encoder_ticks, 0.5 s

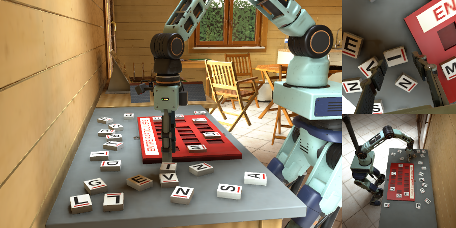R joints -6 47 23 93 -24 46 55, 525 201 49, -1 -1 -100, -27 -96 1, 63. Torso joints 370. Base. Camera 624 1071 359, -12 -97 -23, -99 12 0
1980,2582,2308,3108,1780,2566,2671,63,370,0,0,2048

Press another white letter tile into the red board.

1976,2594,2312,3095,1773,2562,2653,63,370,0,0,2048
